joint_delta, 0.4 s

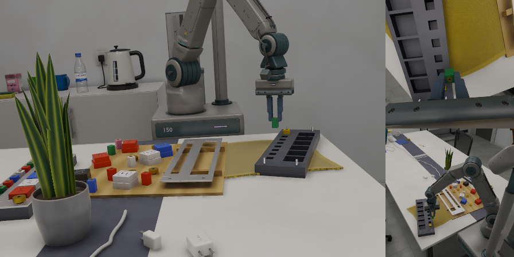R joints -41 25 0 115 -1 40 64, 393 298 94, 0 -1 -100, -38 -93 1, 17. Torso joints 430. Base. Camera 1643 87 355, -97 -4 -22, -3 100 -7

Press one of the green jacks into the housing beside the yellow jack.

R479523506470499503518483 B500500500
